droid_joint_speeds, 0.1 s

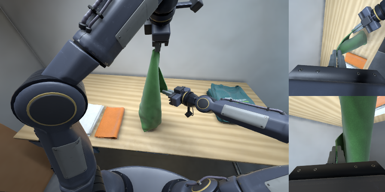R joints -127 -26 -106 121 -10 0 -39, 499 -63 1098, 65 66 -36, -72 70 -2, 3. L joints -49 30 3 41 -37 100 132, 473 -1 1347, 50 0 -87, -86 -10 -49, 3. Torso joints 500. Base. Head 6 46. Camera 53 6 1515, 69 7 -72, 10 -99 0

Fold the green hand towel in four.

[0.18, 0.13, 0.18, -0.07, -0.01, 0.24, -0.01, 1.00, 0.06, 0.03, 0.06, -0.10, -0.02, 0.10, -0.67, 1.00, 0.000, 0.000, 0.000, 0.00, 0.00, 0.00]
